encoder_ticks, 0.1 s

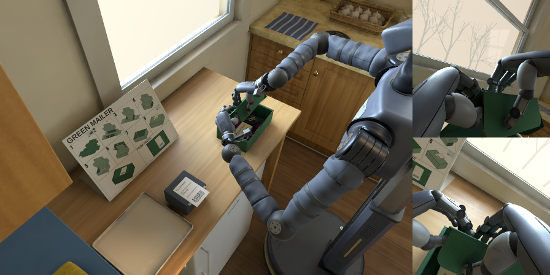R joints 81 18 -89 104 37 -83 94, 553 40 1070, 12 14 -98, 99 -4 12, 41, tips 17 -1 124, 21 55 126, 4 56 124, -12 56 121, -28 89 109. L joints 16 33 -27 98 121 -25 -26, 552 69 1067, 11 -96 -27, -87 3 -49, 2, tips 14 -37 123, 21 -54 125, 3 -54 124, -11 -54 119, -27 -59 108. Torso joints 799. Base. Camera 114 882 1957, 38 -53 -76, -81 -58 0
2972,2249,1030,3234,2473,1108,3116,41,17,-1,124,21,55,126,4,56,124,-12,56,121,-28,89,109,2230,2418,1742,3167,3425,1769,1753,2,14,-37,123,21,-54,125,3,-54,124,-11,-54,119,-27,-59,108,799,0,0,2048

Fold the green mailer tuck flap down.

2972,2249,1030,3234,2472,1107,3118,25,17,5,124,21,53,125,5,44,119,-10,42,114,-27,90,109,2230,2420,1738,3169,3423,1772,1757,0,23,-73,103,20,-34,115,4,-45,120,-11,-48,117,-27,-59,108,799,0,0,2048
